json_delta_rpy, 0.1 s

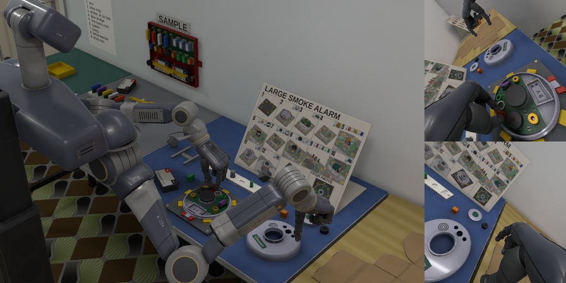R 428 -538 111, 0 0 -100, 100 0 0, 48, tips 15 3 125, 15 90 126, 6 43 74, -10 40 66, -21 39 60. L 462 -169 48, -1 0 -100, -16 99 0, 0, tips 16 -36 125, 16 -56 126, 7 -44 65, -10 -42 57, -22 -42 52. Base. Camera -545 -1124 1070, 61 59 -53, 69 -73 -1

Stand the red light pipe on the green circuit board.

{"left": {"position": {"x": -0.2, "y": 0.1, "z": -1.0}}}
